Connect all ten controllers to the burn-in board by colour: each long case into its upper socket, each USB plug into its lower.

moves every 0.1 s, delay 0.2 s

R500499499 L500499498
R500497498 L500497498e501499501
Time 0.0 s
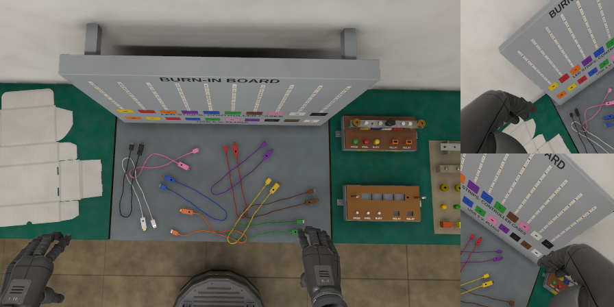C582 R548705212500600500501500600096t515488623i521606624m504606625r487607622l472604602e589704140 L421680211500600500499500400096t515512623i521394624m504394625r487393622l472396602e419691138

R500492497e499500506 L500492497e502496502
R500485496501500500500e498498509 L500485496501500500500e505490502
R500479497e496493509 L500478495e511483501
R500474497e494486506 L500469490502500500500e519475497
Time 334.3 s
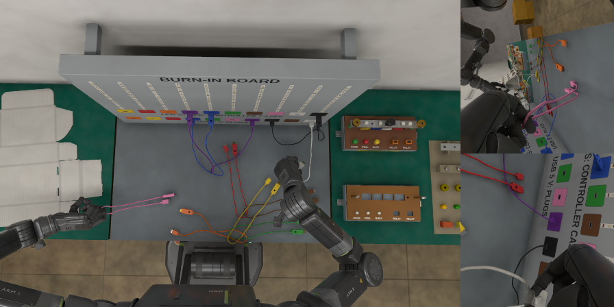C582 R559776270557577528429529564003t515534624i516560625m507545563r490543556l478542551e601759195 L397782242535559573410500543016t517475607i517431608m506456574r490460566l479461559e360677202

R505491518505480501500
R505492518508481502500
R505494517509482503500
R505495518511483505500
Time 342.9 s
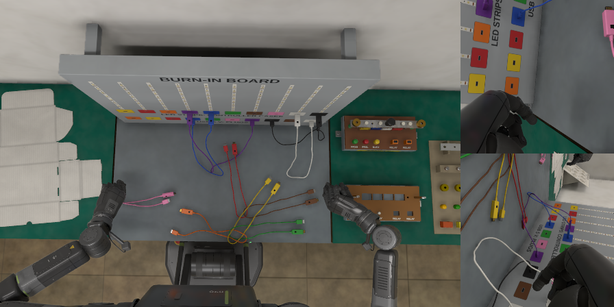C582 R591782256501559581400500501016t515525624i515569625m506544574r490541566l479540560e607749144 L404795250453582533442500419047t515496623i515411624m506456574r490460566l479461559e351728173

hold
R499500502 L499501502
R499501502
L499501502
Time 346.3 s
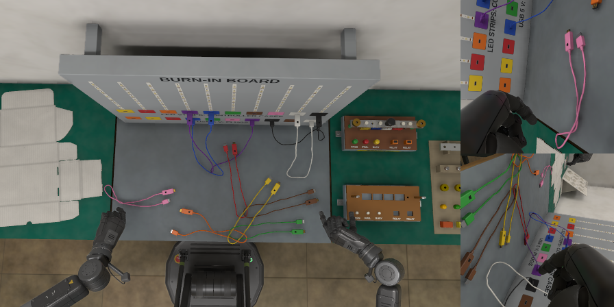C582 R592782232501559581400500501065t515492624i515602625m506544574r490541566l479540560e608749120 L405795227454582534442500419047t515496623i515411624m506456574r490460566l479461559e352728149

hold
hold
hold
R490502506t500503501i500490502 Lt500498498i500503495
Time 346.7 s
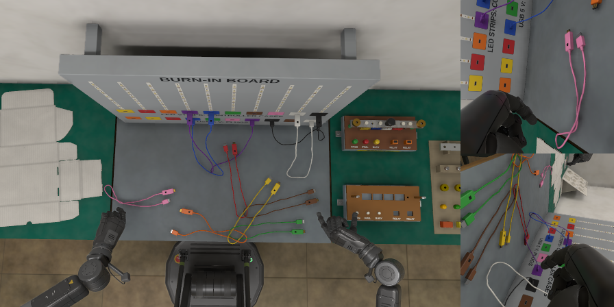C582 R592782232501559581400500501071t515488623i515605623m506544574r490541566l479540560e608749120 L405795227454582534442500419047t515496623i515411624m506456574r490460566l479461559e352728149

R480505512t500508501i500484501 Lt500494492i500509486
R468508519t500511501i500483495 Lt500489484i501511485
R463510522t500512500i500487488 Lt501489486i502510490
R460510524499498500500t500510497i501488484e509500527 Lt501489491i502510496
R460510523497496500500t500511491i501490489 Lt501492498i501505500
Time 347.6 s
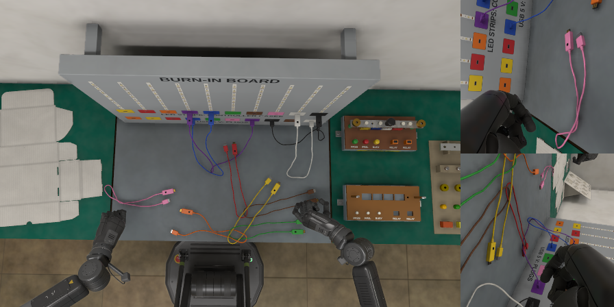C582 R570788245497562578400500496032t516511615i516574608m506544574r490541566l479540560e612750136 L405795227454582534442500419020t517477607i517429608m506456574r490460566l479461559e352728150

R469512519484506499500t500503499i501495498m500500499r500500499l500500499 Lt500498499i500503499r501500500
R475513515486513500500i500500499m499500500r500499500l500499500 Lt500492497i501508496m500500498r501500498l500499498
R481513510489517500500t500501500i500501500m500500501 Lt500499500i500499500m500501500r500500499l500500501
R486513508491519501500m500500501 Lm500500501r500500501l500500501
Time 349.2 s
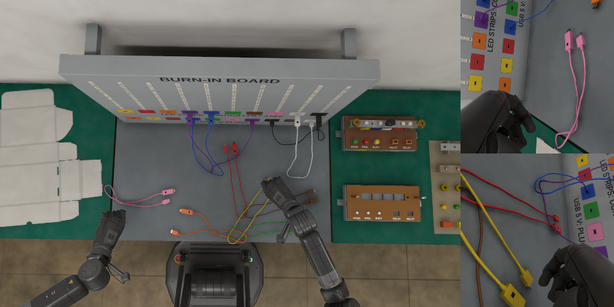C582 R549815256523590536416500555016t518525606i517569607m506544574r490541566l478539559e592772158 L405795227454582533442500419017t517475606i517431608m506457574r490460566l478461560e352728149

hold
R500499500
hold
hold
hold
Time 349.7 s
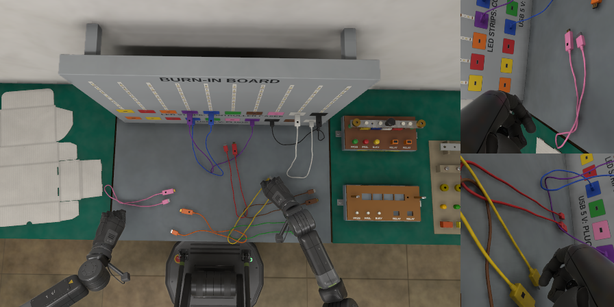C582 R549818256523590536416500555016t518525606i517569607m506544574r490541566l478539559e591773158 L405795227454582533442500419017t517475606i517431608m506457574r490460566l478461560e352728149

R501500500 L501499500
hold
L501499500
R501499500
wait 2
R501507500t500501500i500499500
R501513500t500506499i501495499m500500498r500500499l501500499
R500516500t500501500i500499500m500500499r500499500l501500500
R500513500t500505498i501495498m500500498r500500498l500500499
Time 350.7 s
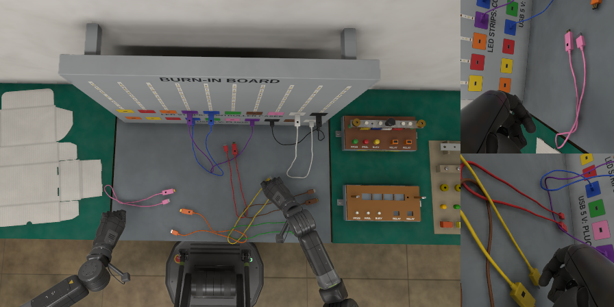C582 R549818256523590536416500555016t518525606i517569607m506544574r490541566l478539559e591773157 L405795227454582533442500419017t517475606i517431608m506457574r490460566l478461560e352728149

R500508500t500498500i500501501m500500501r500500501l500500501
R501505500499500500500
hold
Ri500502503
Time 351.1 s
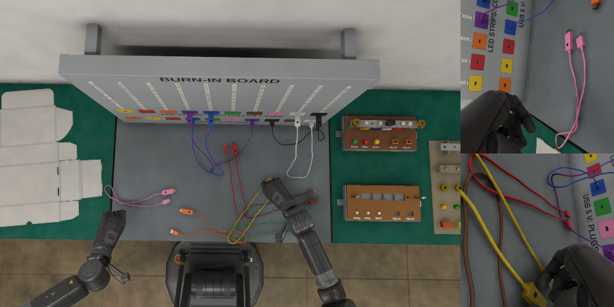C582 R549822256523590537416499555011t518529605i518565606m506543573r490540566l479539559e590773157 L405795227454582534442500419017t517475606i517431608m506457574r490460566l478461560e352728149

hold
Rt500504500i500497501
Ri500496501
Rt500504500i501496500
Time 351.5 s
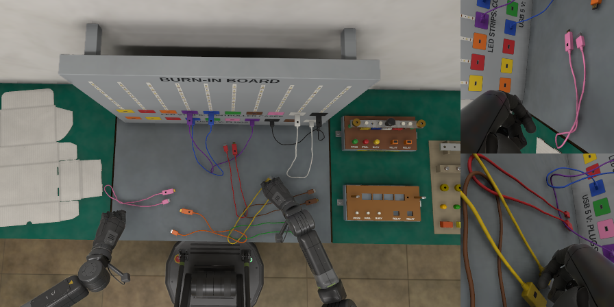C582 R549822256522590536416499555013t518527606i518566607m506543574r490540566l479539560e590773157 L405795227454582534442500419017t517475606i517431608m506457574r490460566l478461560e352728149

Rt500503500i501496500
Ri501495500
Rt500502500
Rt500500501
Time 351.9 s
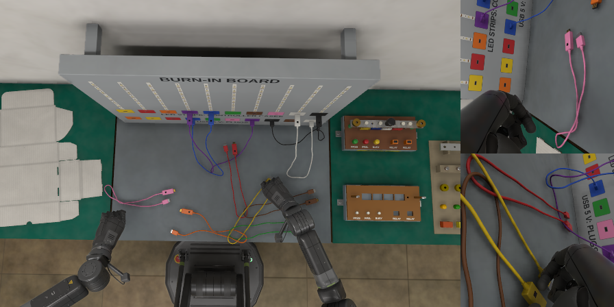C582 R548822256522590536416498555006t518532606i518563608m506543574r490540566l479539560e590773157 L405795227454582534442500419017t517475606i517431608m506457574r490460566l478461560e352728149

Rt500500499i500498499r500500499
Rt500505497i501494497m500500498r500500497l500500498
Rt501509495i502490495m500500497
Rt501509496m500500497r500500497l501500497
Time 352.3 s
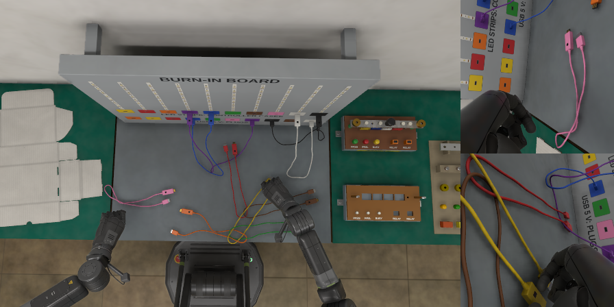C582 R548822256522590536416498555006t517532606i518562608m506543574r490540566l479539560e590773157 L405795227454582534442500419017t517475606i517431608m506457574r490460566l478461560e352728149

Rt501510496i502489495m500500497r500500497
Rm500500497l501500498
Rm500500497r500500497l500500498
R503506499m500500497l500500498
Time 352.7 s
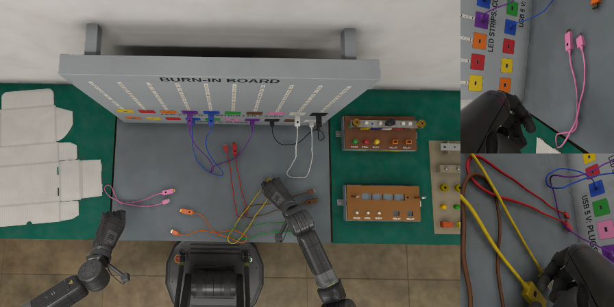C582 R548822256522590536416498555004t518533606i518562607m506544570r490540562l479539557e590773157 L405795227454582534442500419017t517475606i517431608m506457574r490460566l478461560e352728149

R503505499m500500497r500500497l500500498
R503499498
R503492497498502499500m500500497r499501498l500501498
R503485492499506499500
R503480486500511500500t500507496i501492497m500501498r500501498l500501498
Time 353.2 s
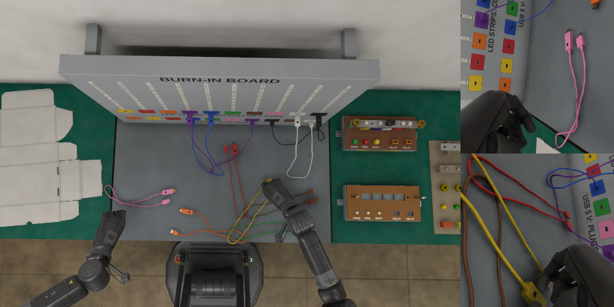C582 R549822255523591535416500555004t518533606i518561608m506544566r491540559l479540554e590773157 L405795227454582534442500419017t517475606i517431608m506457574r490460566l478461560e352728149

R503482478500515500500t500504497i501495498
R504484474500518500500m500501499r500501499l500501499e483512470
R504488473500520500500r499502499l500501499
R505491474500521500500t501506497i501494497
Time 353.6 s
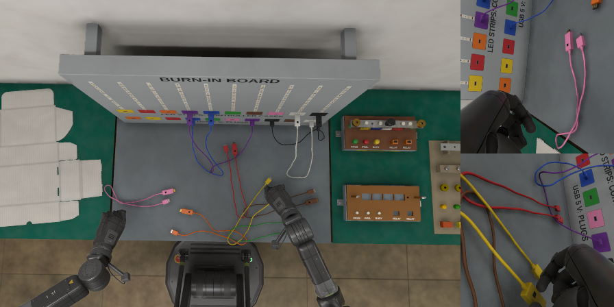C582 R550815249528591531426500567005t518532606i518561608m506545563r490541556l478541552e589774151 L405795227454582533442500419017t517475606i517431608m506457574r490460566l478461560e352728149

R504494475500521499500t501507496i501493496
R504497476500521499500t501508496i502492496
R503499475500521500500t501510495i502491495
R503501474499521500500t501511495i502490495
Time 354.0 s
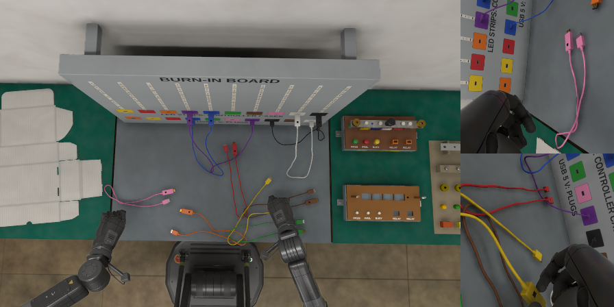C582 R552811237536591521450499587005t518532606i518561608m506545563r490543556l478542551e577780136 L405795227454582534442500419017t517475606i517431608m506457574r490460566l478461560e352728149

R502502474499520500500
R502505473499520499500i502489495
R503508473500519499500
R502513475500518499500t500510495i501490495e476497476
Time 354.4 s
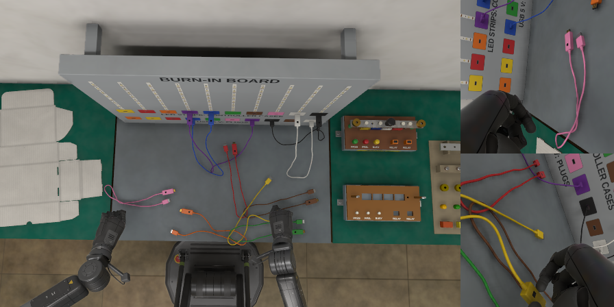C582 R553812227540591511473500596005t518533606i519561608m506545563r490543556l478542551e568783128 L405795227454582534442500419017t517475606i517431608m506457574r490460566l478461560e352728149

R501518483500514500500t500509495i500491495e491497486
R501521493500509500500t500506497i500494497e503498496
R502521499499505500500e509499502
R501516501t500505497i501495497e510498503
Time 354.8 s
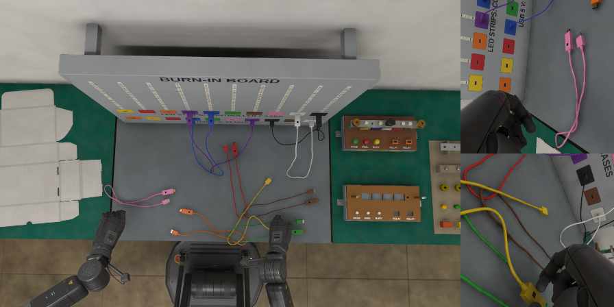C582 R554817218542591503495500600005t518532606i518561608m506545563r490543556l478542551e558782119 L405795227454582534442500419017t517475606i517431608m506457574r490460566l478461560e352728149

R500510501e507499501
hold
Rt501506497i501493497
Rt501507497i501492497
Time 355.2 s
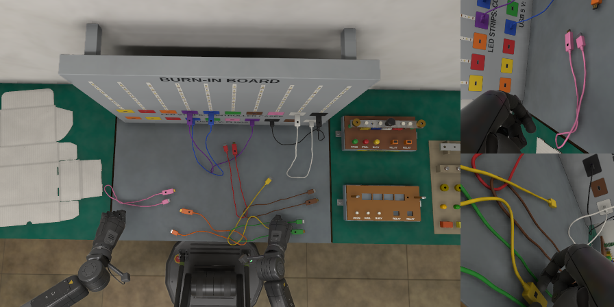C582 R554822218542591501498500600005t517532606i518561608m506545563r490543556l478542551e561781120 L405795227454582534442500419017t517475606i517431608m506457574r490460566l478461560e352728149

Rt502508497i502491496
R501500501500500500500t502509496i502490496
hold
Rt501509496
hold
R501500501
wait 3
Rt501509496
Rt501505498i501496497m500499503r500499502l500499501
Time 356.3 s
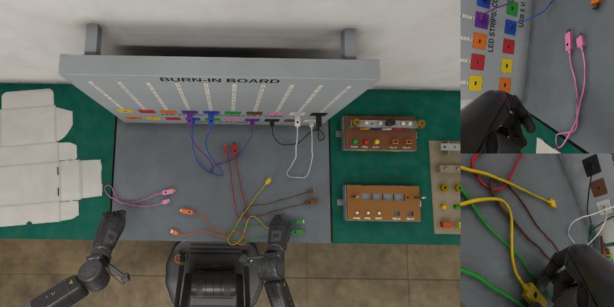C582 R554822218542591501498500600005t517532606i519561608m506545563r490543556l478542551e562782120 L405795227454582534442500419017t517475606i517431608m506457574r490460566l478461560e352728149

Rt500498501i499503499m500498507r500499504l501498505
Rt500494500i499508500m500499507r500498508l501497506
Rt499493501i498509501m500500506l501499506
Rt500493501i499506500m500501506r500500504
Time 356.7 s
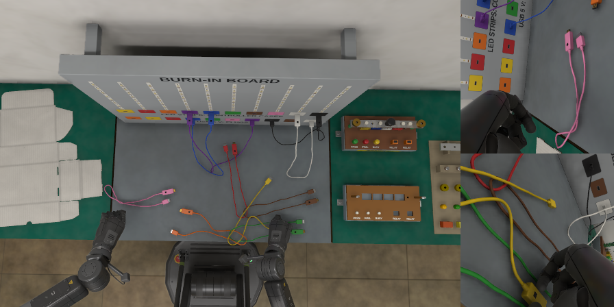C582 R554822218542591501498500600005t517532606i519561607m506544566r490542558l478541553e562782120 L405795227454582534442500419017t517475606i517431608m506457574r490460566l478461560e352728149

Rt500497500i500502500m500500504r500500502l500500502
Rr500500502l500500502
R501499501i500499500
R500494501
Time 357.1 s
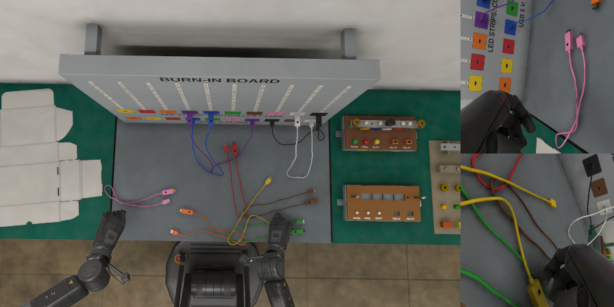C582 R554822218542591501498500600017t517524607i517570608m506544574r490541564l479539558e562782120 L405795227454582534442500419017t517475606i517431608m506457574r490460566l478461560e352728149

R499490502500500501500
R495487504500499504500
R491489507499498507500
R487493509499497511500
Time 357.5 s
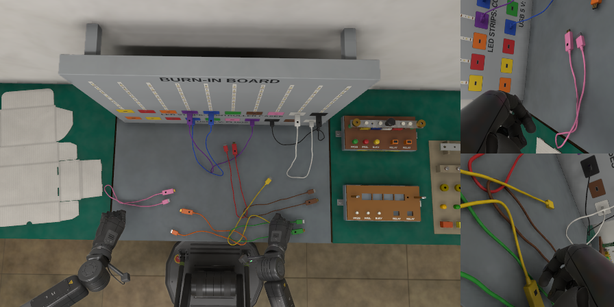C582 R554820218542591501498500600017t517524607i517569608m506543574r490541566l478539560e562782120 L405795227454582534442500419017t517475606i517431608m506457574r490460566l478461560e352728149

R485498510499497514500
R486501510500497513500
R488503509500498510500
R493502506
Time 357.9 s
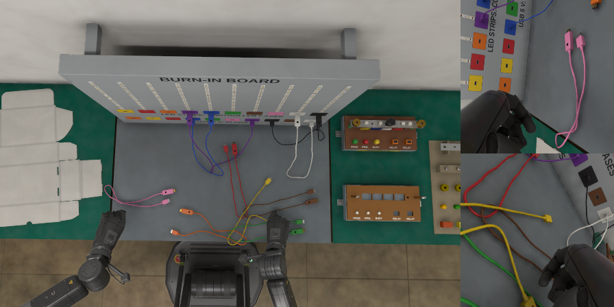C582 R548817221530596502494500600017t517524607i517569608m506543574r490541566l478539560e562783124 L405795227454582534442500419017t517475606i517431608m506457574r490460566l478461560e352728149

hold
R500500501499500501500
hold
hold
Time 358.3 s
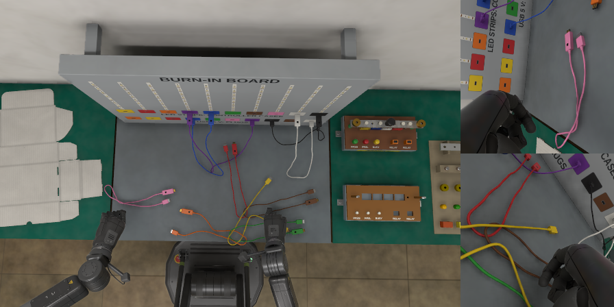C582 R544818223521598502493500600017t517524607i517569608m506543574r490541566l478539560e562783126 L405795227454582534442500419017t517475606i517431608m506457574r490460566l478461560e352728149

hold
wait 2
R501501501
hold
hold
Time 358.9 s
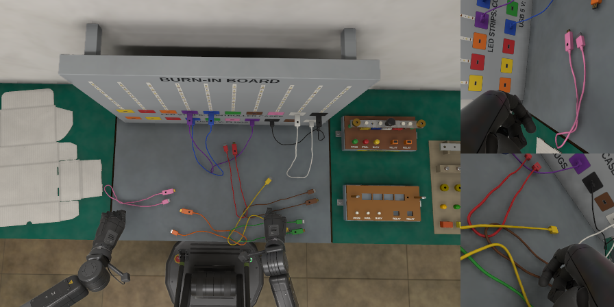C582 R544818223520598501493500600017t517524607i517569608m506543574r490541566l478539560e562783126 L405795227454582534442500419017t517475606i517431608m506457574r490460566l478461560e352728149

hold
R509499502498503500500t500504500i500497500
R518499502495507500500t500505500i500495500
R524499503492510500500
R525499503490512500500t500503500i500495500
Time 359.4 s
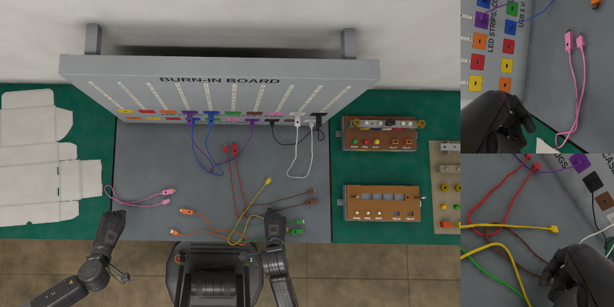C582 R545819223521598500494501600016t517525607i517568608m506543574r490541566l478539560e562783126 L405795227454582534442500419017t517475606i517431608m506457574r490460566l478461560e352728149

R524500504490512500500i500497500
R524501503492511500500t500502500
R523502503495507500500t500503500i500499500
R522504502t500501499i500497499l501500499
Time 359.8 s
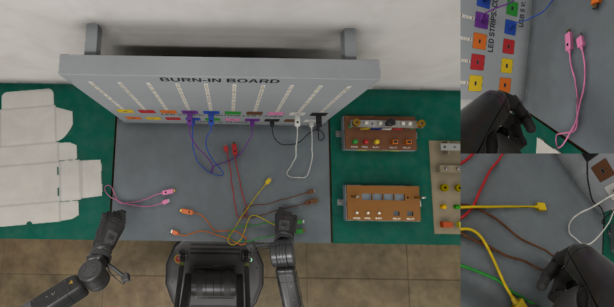C582 R555818224519597484510514598007t517530607i518562608m506543574r490541566l478539560e562785134 L405795227454582534442500419017t517475606i517431608m506457574r490460566l478461560e352728149

R518507502i500499500l501500500
R514510501t500501499i500497499
R508511501t500501500i500501500
R503510501
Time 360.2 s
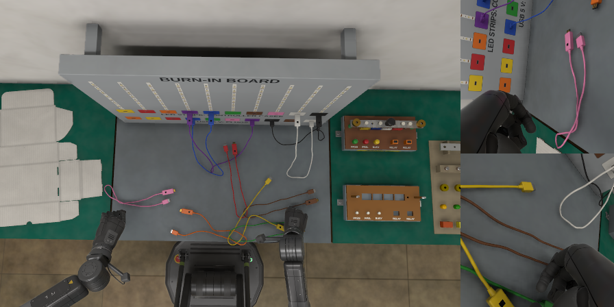C582 R562820224518596480515517597005t517532606i518561608m506543574r490541566l479539560e564785135 L405795227454582534442500419017t517475606i517431608m506457574r490460566l478461560e352728149

hold
hold
hold
R500503501500500500500t500504500i500497501
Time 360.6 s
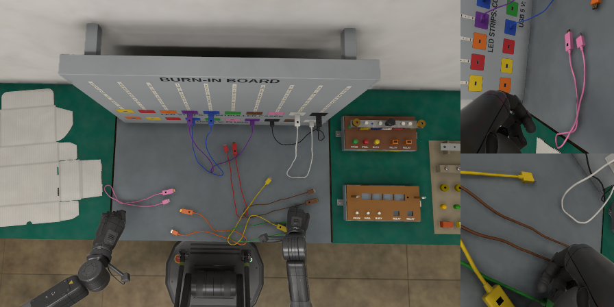C582 R564823224519596481515517597004t517533606i518560606m506543574r490541566l479539560e565785134 L405795227454582534442500419017t517475606i517431608m506457574r490460566l478461560e352728149

R500504501501500500500
R500504501503500500500t500504500i500497501
R499504499504500500500i500497501
R499504499504500500500i500497502
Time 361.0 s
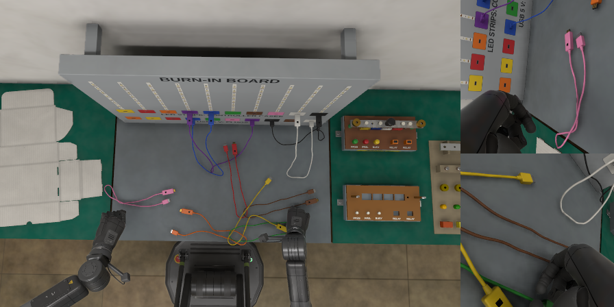C582 R565823225519597482515515598000t517536606i519558606m506543574r490541566l479539560e565785134 L405795227454582534442500419017t517475606i517431608m506457574r490460566l478461560e352728149

R499504500504499499500t500502500i500497502
Rt500502500i500497501
Rt500504500i500496501
R500501500500500500500t500504500
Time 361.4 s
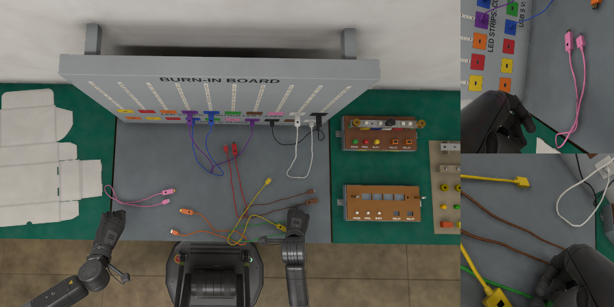C582 R564823226520597489515508599000t517538606i519554607m506543574r490541566l479539560e564784131 L405795227454582534442500419017t517475606i517431608m506457574r490460566l478461560e352728149

R500496501501500500500t500504500i500497500
R500492502503500500500t501505499i501496499
R501488504504500500500t501506499i501495499
R501491503t501504497i501497498
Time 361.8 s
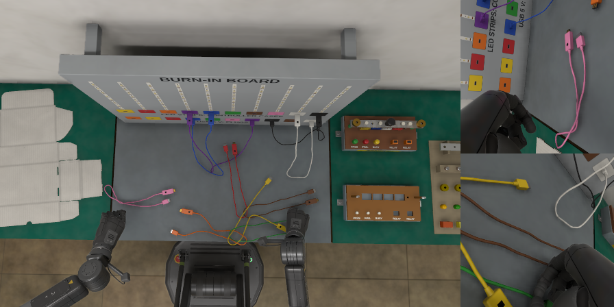C582 R564822226520598491514507599000t517540608i519552608m506543574r490541566l479539560e564784130 L405795227454582534442500419017t517475606i517431608m506457574r490460566l478461560e352728149

Rt501510493i501492494m500500498r500500498l500500498
Rt502514490i502487491m500500497r500500497
Rt503515490i503487491m500500497l501500497
Rm500500497r500500497
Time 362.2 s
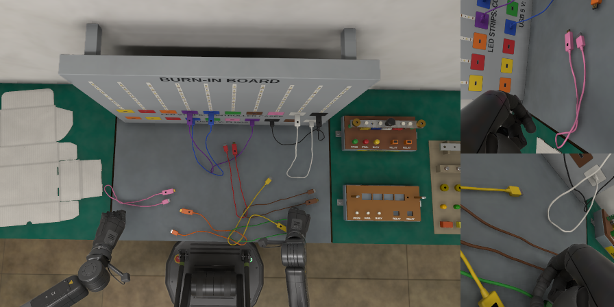C582 R564820226520598494515503599000t517540608i519552608m506543573r490541565l479539559e564784130 L405795227454582534442500419017t517475606i517431608m506457574r490460566l478461560e352728149

Rm500500497r500500497l501500497
Rm500500497
R499499505500499499500m500500497r500500497l500500498
R495497511500496499500m500500497l500500498
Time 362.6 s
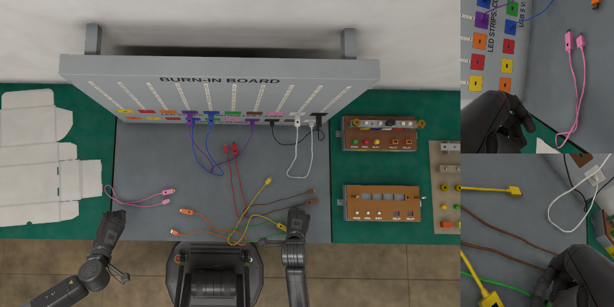C582 R564820227520598494515503599000t517540608i519552608m507543569r490540561l479539555e564784130 L405795227454582534442500419017t517475606i517431608m506457574r490460566l478461560e352728149

R491494517500493499500m500500497r500501497l500500498
R488492522500490500500t502515490m500500497l500501498
R484491526500487499500r500501498
R480489529500484499500m500501498r500501498l500501499
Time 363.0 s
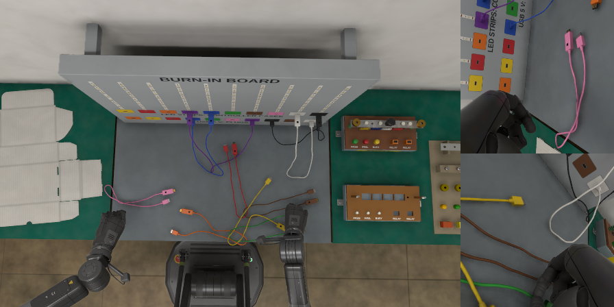C582 R562818231521598495508503600000t517540608i519552608m507544565r490541558l479539553e565784133 L405795227454582534442500419017t517475606i517431608m506457574r490460566l478461560e352728149

R477488529500481499500l500501499
R476488528501480499500m500501499r499501499
R476489525501479499500r499501499l500501499
R475489522501479498500
